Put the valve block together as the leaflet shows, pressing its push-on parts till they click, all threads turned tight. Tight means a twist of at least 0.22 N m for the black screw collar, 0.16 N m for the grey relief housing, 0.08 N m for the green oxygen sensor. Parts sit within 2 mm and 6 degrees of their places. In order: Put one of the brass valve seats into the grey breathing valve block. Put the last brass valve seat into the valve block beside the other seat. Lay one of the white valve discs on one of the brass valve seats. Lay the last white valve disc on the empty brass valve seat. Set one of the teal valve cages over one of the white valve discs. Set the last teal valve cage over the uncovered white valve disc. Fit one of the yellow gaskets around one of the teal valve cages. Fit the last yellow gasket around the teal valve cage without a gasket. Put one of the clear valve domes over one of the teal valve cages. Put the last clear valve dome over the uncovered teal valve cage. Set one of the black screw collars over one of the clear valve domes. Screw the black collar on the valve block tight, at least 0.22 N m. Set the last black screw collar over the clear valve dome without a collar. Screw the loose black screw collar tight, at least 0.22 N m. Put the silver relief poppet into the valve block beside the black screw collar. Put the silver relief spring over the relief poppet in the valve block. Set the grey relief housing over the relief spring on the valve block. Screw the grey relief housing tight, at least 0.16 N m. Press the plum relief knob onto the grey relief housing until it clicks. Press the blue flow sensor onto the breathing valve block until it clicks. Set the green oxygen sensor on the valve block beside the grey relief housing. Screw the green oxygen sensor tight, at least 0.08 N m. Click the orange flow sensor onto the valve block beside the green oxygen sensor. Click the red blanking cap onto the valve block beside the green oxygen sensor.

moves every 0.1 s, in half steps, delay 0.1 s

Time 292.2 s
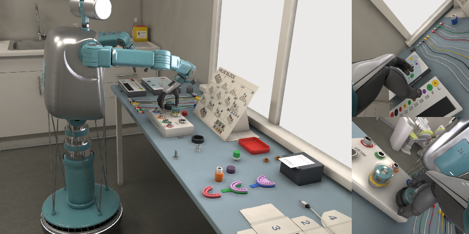C521 R493660702500600501415500448065t516507625i524587626m506587626e481588662 L446638809500600500407500464054t515488624i524419625m506419625e357602832

R502500499499486498500
hold
hold
Rt500502500i500499500m500497500
Rt500504500i500497500m500495500
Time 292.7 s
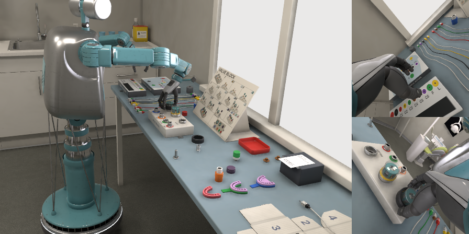C521 R493660702500600500422500438065t516507625i524587626m506586626e480588663 L446638809500600500407500464054t515488624i524419625m506419625e357602832

Ri500496500m500495500
Rt500499500i500496500m500494500
Ri500496500m500494500
Ri500495500m500494500
Rm500499499
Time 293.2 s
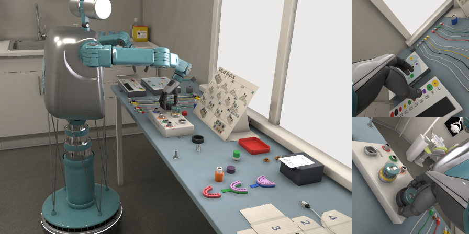C521 R493660702501600500422500438058t515507625i524581626m506579626e480588663 L446638809500600500407500464054t515488624i524419625m506419625e357602832

Ri500495500
Ri500494500
Ri500499500
Rt500508500i499496499m500496499
Rt500516499i499493498m500492498
R500500500500508500500t501521498i499490498m500490498
R498500501500542500500t501519498i499490498m500490498
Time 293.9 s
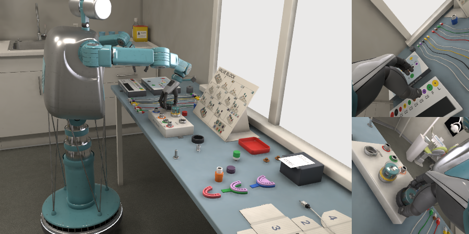C521 R493660702501600500421501439053t515510625i524577625m506578625e481588663 L446638809500600500407500464054t515488624i524419625m506419625e357602832

R499500503500580500500t501520498i499488499m500489498e508506461
R499500503501602502500
R499500503501606502500e507500423
R501500502500608500500i498489498
R501500502500608500500e499492404
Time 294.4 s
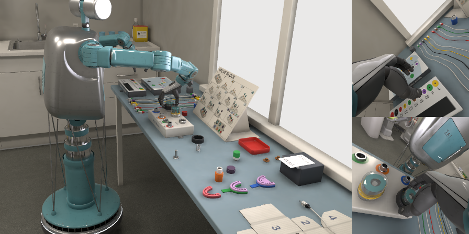C521 R493660702500600499402501519052t515510625i525576626m506577625e482589647 L446638809500600500407500464054t515488624i524419625m506419625e357602832

R501502502500606500500
R503502501502606499500t503521497e487482404
R503500501502606499500
R503500501500606500500e481464426
R502502499500594500500
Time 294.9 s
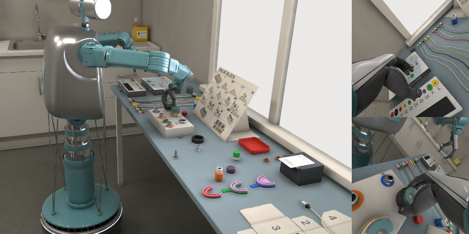C521 R494660703500600499459501591052t515510624i524576626m506577625e479583624 L446638809500600500407500464054t515488624i524419625m506419625e357602832

R502502499502582499500e489440476
R502502499502570499500
R500500500500550500500
R501500497500534500500e499434539
R499500498498526501500e498452533
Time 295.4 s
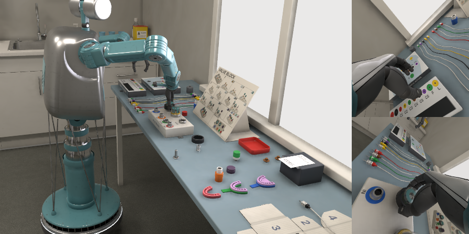C521 R494660703500600500513500599052t516510624i524576626m506577625e478567626 L446638809500600500407500464054t515488624i524419625m506419625e357602832

R498500497498524501500
R497502499499524503500
R497502499500526500500
R499500498500526500500
R501500497500526500500
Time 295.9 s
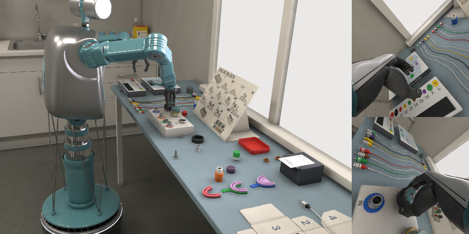C521 R494660703500600500534500594052t514510624i524576625m506578625e477571622 L446638809500600500407500464054t515488624i524419625m506419625e357602832

R499502498498542501500
R499502498498572501500
R501500497498596501500
R501500497499606498500e516546537
R500500496499608498500
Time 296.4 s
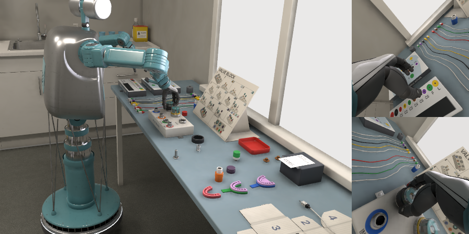C521 R494660703499600500584500555052t515510624i524576625m506577625e478584622 L446638809500600500407500464054t515488624i524419625m506419625e357602832

R500500496500608500500e521528578
R500500496498608501500
R498500497498610501500e513518596
R498500497498610501500
R498500497498608501500e500524582
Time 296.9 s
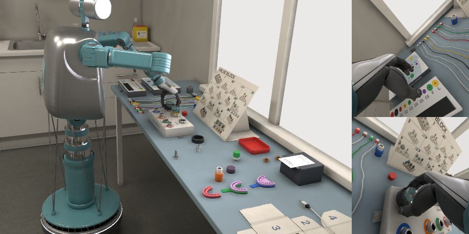C521 R495660702500600501593500462052t515510624i524576625m506577625e482590643 L446638809500600500407500464054t515488624i524419625m506419625e357602832

R496500497498588501500e499518563
R497500499498548501500
R497500499498516501500
Rt503520498m500489497
hold
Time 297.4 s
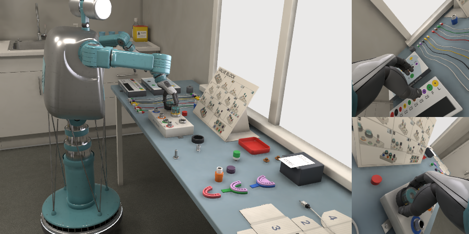C521 R495660702501600500571500429052t516510624i524576625m506577625e482592651 L446638809500600500407500464054t515488624i524419625m506419625e357602832

Rt502516499i499491499m500491498
R498500501501498502500t500506500i500496500m500497500
R498500501501496502500t499500500i500501500m500501500
R498500501500494500500t499499500i500501500m500501500
R498500501498492501500t499498500i500502500m500502500
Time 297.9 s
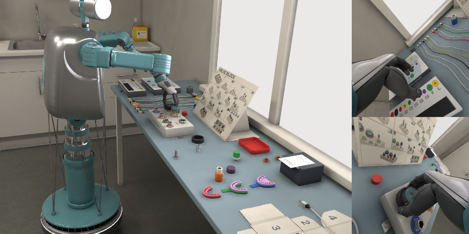C521 R494660702500600501572500431055t516509624i525579626m506579626e482592651 L446638809500600500407500464054t515488624i524419625m506419625e357602832

R500500500498488501500t500497500i500502500m500502500
R500500500500480500500t500495500i499505500m500506500
R501500502500446500500t500497500i499507500m500507500e503478469
R501500502500412500500t500501500m500505500
R501500502500392500500e499464416
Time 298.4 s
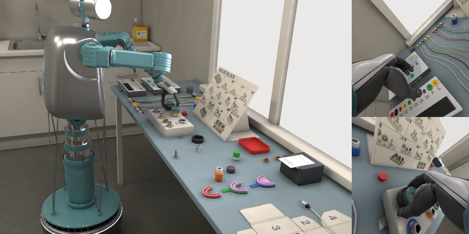C521 R495660702500600500593500463066t516505624i524586626m506586626e482588644 L446638809500600500407500464054t515488624i524419625m506419625e357602832

R500500500501388502500
R498500501501386502500t499501500e485468403
R499500503500386500500
R499500503502388499500e478470423
R498500501501392502500
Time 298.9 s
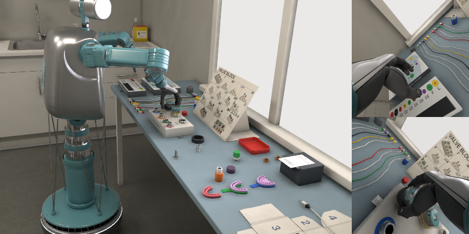C521 R494661703500600499580501560065t515507624i524587626m506586626e478581622 L446638809500600500407500464054t515488624i524419625m506419625e357602832

R500498500501418502500
R503498501503450501500
R503500501503470501500e499472507
R500500500500474500500
R500500500500474500500
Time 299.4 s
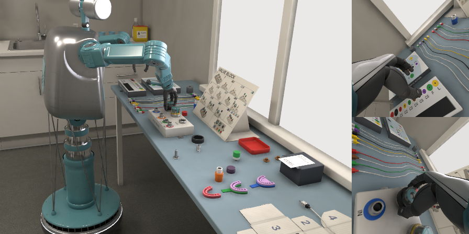C521 R494661703500600500543500590065t515507624i524587626m506586626e477572621 L446638809500600500407500464054t515488624i524419625m506419625e357602832

R498500501500474500500
R500500500500474500500
R500500500498474501500e500452546
R504498500498474501500
R503500501500474500500e503520489
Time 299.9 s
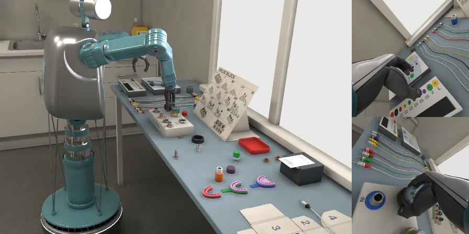C521 R494660703500600499520501598065t515507624i524587626m506586626e477564628 L446638809500600500407500464054t515488624i524419625m506419625e357602832

R497500499500472500500
R497500499500472500500
R498500501500472500500
R500500500500472500500
R500500500500472500500
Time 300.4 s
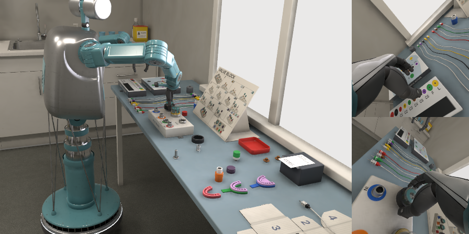C521 R494660703500600499496501600065t515507624i524587626m506586626e478576621 L446638809500600500407500464054t515488624i524419625m506419625e357602832

R499500498500472500500
R499500498500460500500
R499500498500430500500
R498502501500404500500e516544553
R498500501501390502500
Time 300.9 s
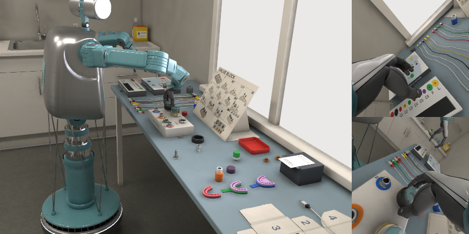C521 R494661703500600499447501585065t515507624i524587626m506586626e479586626 L446638809500600500407500464054t515488624i524419625m506419625e357602832

R497500499500386500500e519522595
R496500497500386500500
R499500498500386500500e505506607
R501500497499386498500
R501500497498386497500e494488595
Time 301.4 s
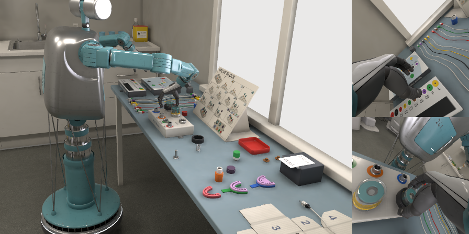C521 R493660702500600501400500500065t515507624i524587626m506586626e482590651 L446638809500600500407500464054t515488624i524419625m506419625e357602832

R503502496498386497500
R503500498499400498500t500501500e490484560
R503500498497440499500
hold
hold
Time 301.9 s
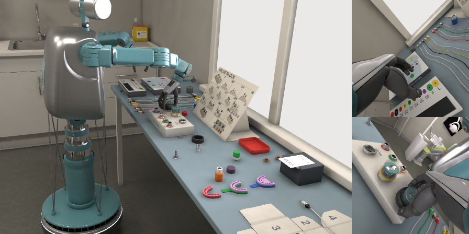C521 R493660702500600500422500438065t515507624i524587626m506586626e480588663 L446638809500600500407500464054t515488624i524419625m506419625e357602832

hold
Rt500501500i500501500m500499500
Rt500505500i500497500m500495500
hold
Rt500500499m500495500
Rt500499500i500496500m500495500
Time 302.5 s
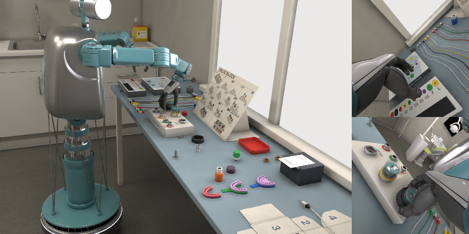C521 R494660702500600500421500438059t515509624i524584626m506582626e480588663 L446638809500600500407500464054t515488624i524419625m506419625e357602832

Rm500495500
Ri500496500m500495500
Ri500495499m501500499
Ri500495500
Ri500495500
Rt500506500i500498500m500496500
Rt501514499i500494499m499493499
Rt501521498i499491498m499490498
R500500500502530499500t501520498i499490499m500490498
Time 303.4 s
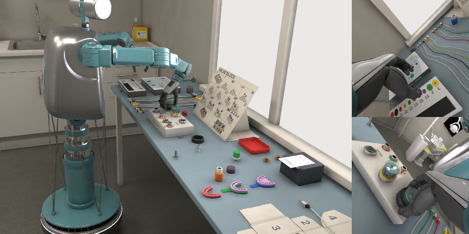C521 R493660702500600500421500438054t515509624i524578625m506578625e480588663 L446638809500600500407500464054t515488624i524419625m506419625e357602832

R498500501502572499500t501521497i499488498m500488497
R499500503500598500500e509506442
R499500503500606500500
R501500502500606500500t502521498e505496415
R501500502500606500500
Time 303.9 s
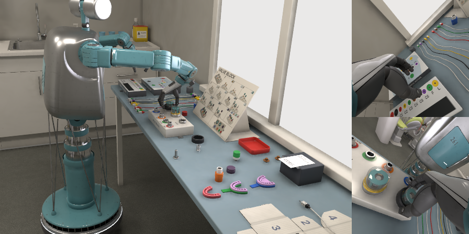C521 R493661702501600500400501504052t514510624i524577625m507577625e482589648 L446638809500600500407500464054t515488624i524419625m506419625e357602832

R501500502500606500500e494488400
R503500501502608499500
R503500501502608499500e485476408
R503500501500606500500
R502500499500596500500e483456445
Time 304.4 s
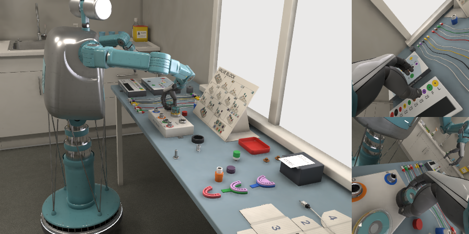C521 R493661703500600499446501584052t514510624i524577625m506577625e479584625 L446638809500600500407500464054t515488624i524419625m506419625e357602832

R502500499502584499500
R502500499502576499500t503522498e493420504
R500500500500558500500
R501500497500538500500e500432537
R501500497500528500500e498456529
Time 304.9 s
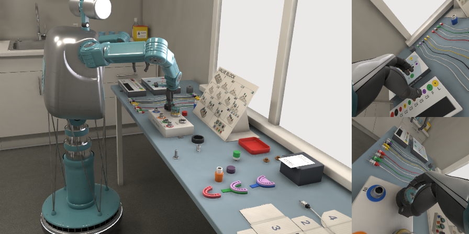C521 R494661703500600500509500600052t514509624i524577625m506577625e478567626 L446638809500600500407500464054t515488624i524419625m506419625e357602832

R498500497498524501500
R496500497498524501500
R497500499500524500500
R499500498500526500500
R499500498500526500500
